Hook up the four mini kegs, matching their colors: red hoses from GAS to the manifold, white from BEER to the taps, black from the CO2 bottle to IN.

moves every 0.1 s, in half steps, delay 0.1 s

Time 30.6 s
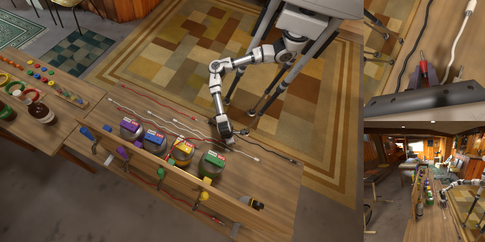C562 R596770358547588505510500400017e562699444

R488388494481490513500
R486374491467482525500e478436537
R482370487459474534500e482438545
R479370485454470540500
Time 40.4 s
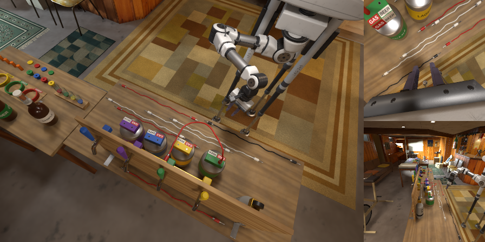C562 R573705372474597496446489584029e556652458

R487580535495580522500e497494476
R486580537493578526500e497490470
R486580537491576530500e498504460
R491588536489574532500e496508450
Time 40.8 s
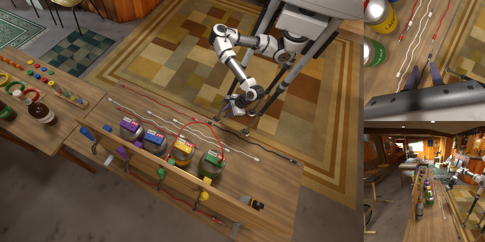C562 R570720379463592509493487599029e555652455

R495604530489566532500e494530442
R503614524489554528500e496556440
R513610515493536518500
R516592505498518510500
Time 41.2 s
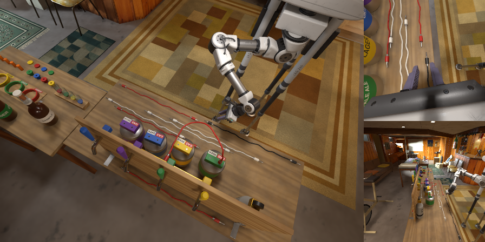C562 R569743385451584524542499591029e554662442

R514566501502506504500
R510542500
R504518500
hold
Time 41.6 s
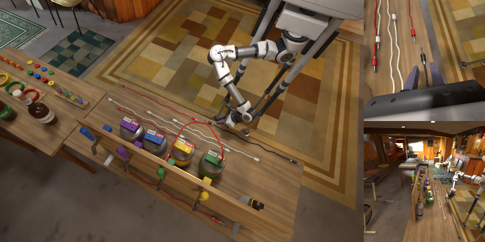C562 R571754386449582527546500589029e555669437

R500500500
hold
hold
R484516505500500502500
R468532511
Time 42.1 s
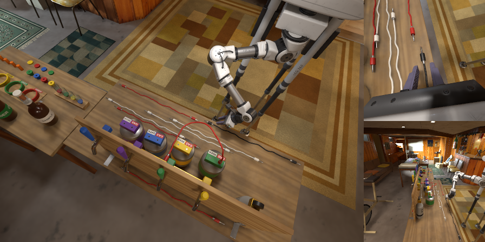C562 R570756386449582527546500589029e555669438

R455546516
R457550514
R467550513
R480544509
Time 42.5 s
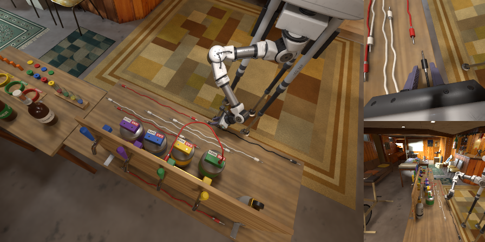C562 R562766389449582527546500589029e555672441

R490532506
R494522504
R498512500
hold
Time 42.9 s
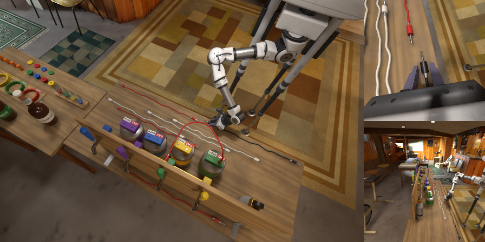C562 R561770390449582527546500589028e555674441

hold
R500504500500500498472
hold
hold
R500504500500500500500
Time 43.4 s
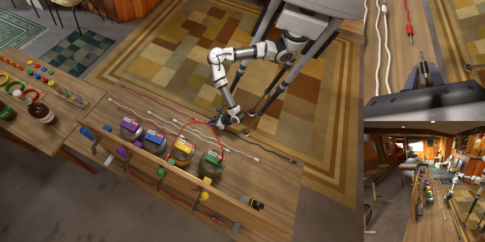C562 R561770390449582527547500589028e555675441

hold
hold
hold
hold
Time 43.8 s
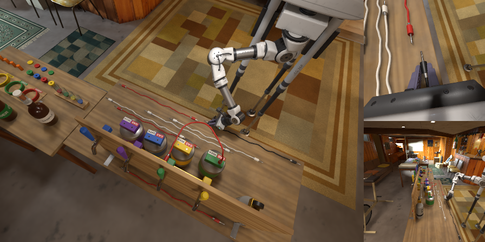C562 R561770389449582527547500589016e555675441

R496482492500494500500
R491454482500486500500
R485416465498480502500
R484390455500476500500
R482378447500480500500
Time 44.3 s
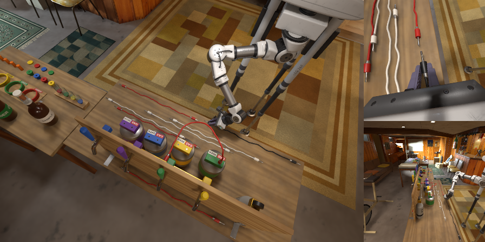C562 R559759385446582521537501593016e554664442

R480376443500484500500
R482378439500488500500
R483378437500488500500
R483382433500490500500
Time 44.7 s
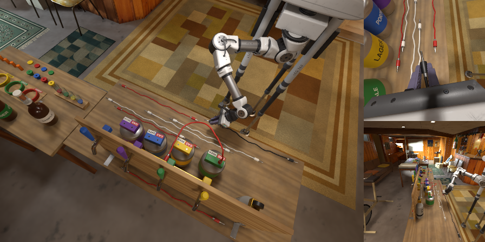C562 R556738375444582515528501596016e555652441

R481384431500490500500
R479388427500490500500
R477390423500490500500
R477392419500488500500
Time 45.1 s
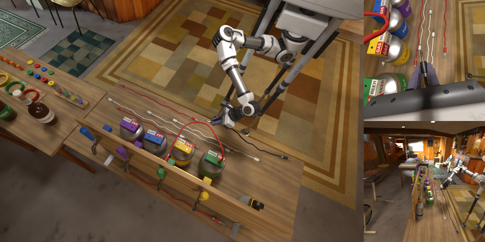C562 R552712359444582511520501598016e558638435

R477394415502484500500
R476402409502474498500
R474412405502462492500
R474434407502446488500
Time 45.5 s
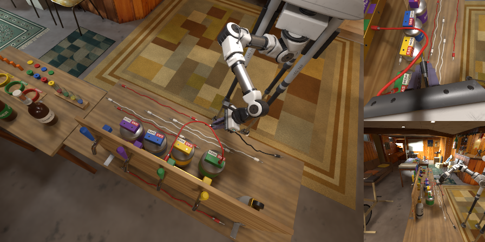C562 R547691341444583504505499600016e562631426

R475456415502434488500
R479480427500428492500
R483494435498426494500
R484500441496426498500
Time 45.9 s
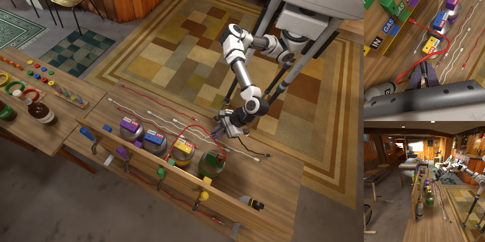C562 R543682325453587482462499592016e561634426

R484504441494426502500
R484512439492428506500
R483528437490432510500
R480556441492450510500
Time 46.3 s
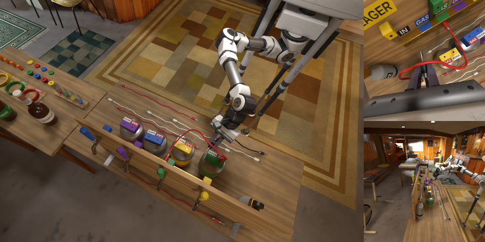C562 R540683314466585460426501567016e559640428

R480582449494470508500
R484592461
R487584471
R491562482500500500500
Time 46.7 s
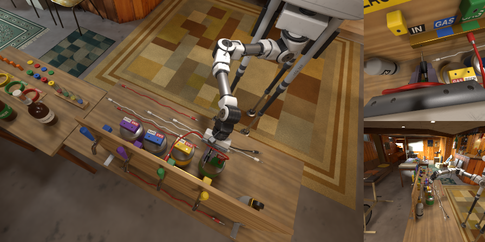C562 R536699303473581449412500547016e557653423

R494538488
R498518496
hold
R500500500
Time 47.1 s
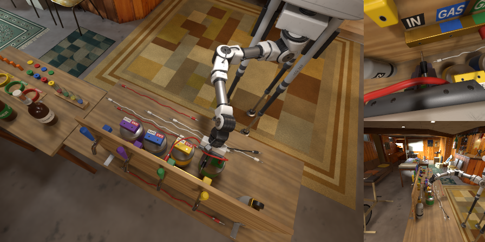C562 R535706301473581449412500547016e557656422

hold
hold
hold
R493502486502498498500
R485504471
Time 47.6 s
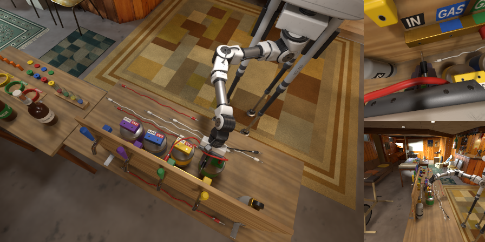C562 R535706301473581449412500547016e557656421

R483504467502498498500
R487502473
R489500480
R489500478
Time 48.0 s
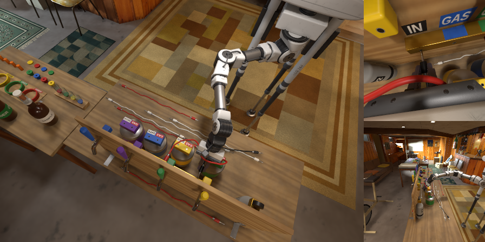C562 R532706295474582449411500546016e560658414

R487500477
R487500475
R485500471496502502500
R485502471494502504500
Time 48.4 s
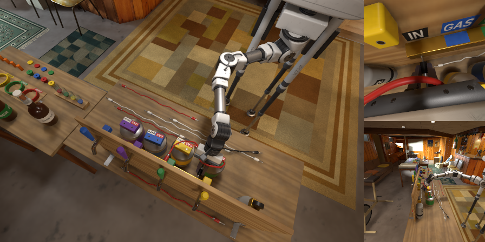C562 R530706292474583450411500546016e562658410

R483502469
R481502467494500504500
R487502475494500502500
R491502482
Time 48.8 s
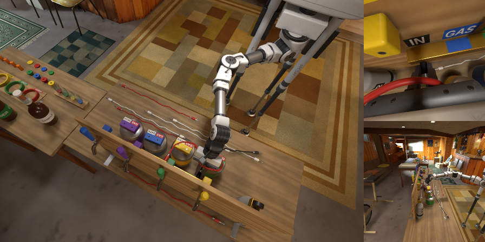C562 R528706289473581449411499546016e563659407

hold
hold
R496502494500502498500
R502500504502502496500
R504500506
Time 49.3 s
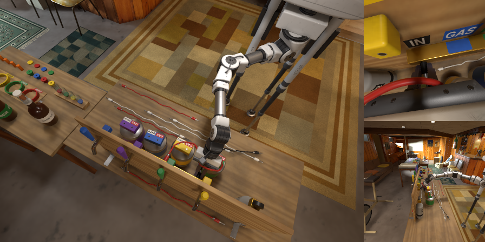C562 R528706289473581448411499546016e562659408

R504500506502500496512
hold
hold
hold
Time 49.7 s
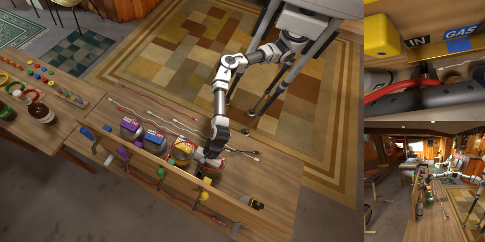C562 R529707289473581448411499545026e562659408

R498496502
R502478506
R507458514500502500500
R515434533502500498500
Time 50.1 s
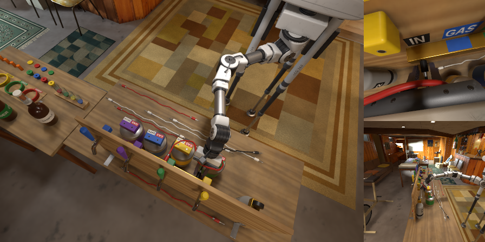C562 R529706290474582449411500545028e562658409

R524418553504500496500
R539412578508498492500
R556418596512496490500
R576434603516494491500
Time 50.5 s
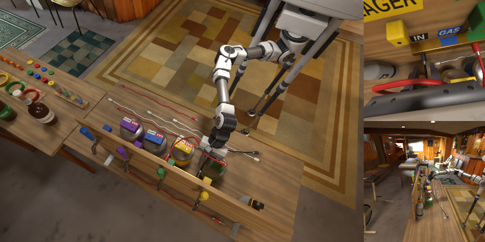C562 R535691302475584451410498543028e558647422

R596454596516492493500
R613470581516490493500
R623478571516490493500
R632486561516492493500
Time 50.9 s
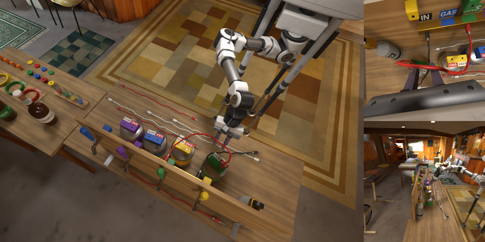C562 R555682319481589459407498538028e558638434

R634490557514492493500
R634492557514490493500
R634490559514490493500
R632490557514490495500
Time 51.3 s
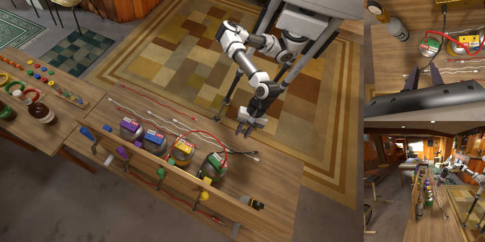C562 R581680331487593466405499532028e560632436

R630492555514490495500e509484482
R614494549512492494500e501510472
R594496542510494494500e499520466
R565496529508496496500
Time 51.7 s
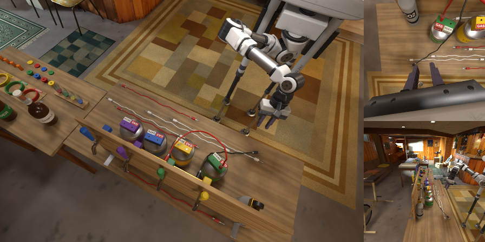C562 R602679340491596473404499527028e561631433

R541498520506496496500
R520498511
R508500504
hold
